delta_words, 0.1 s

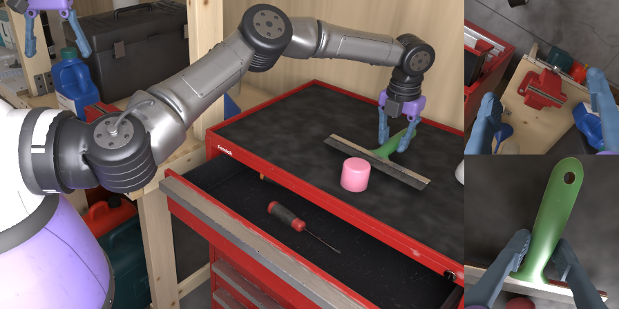R 369 521 858, 4 100 4, 70 0 -72, 28. L -357 314 875, 0 100 0, -100 0 1, 100. Camera 562, 0 55 84, 100 0 0

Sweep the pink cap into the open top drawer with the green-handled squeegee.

R left 9 near 9 ccw 1 close 28
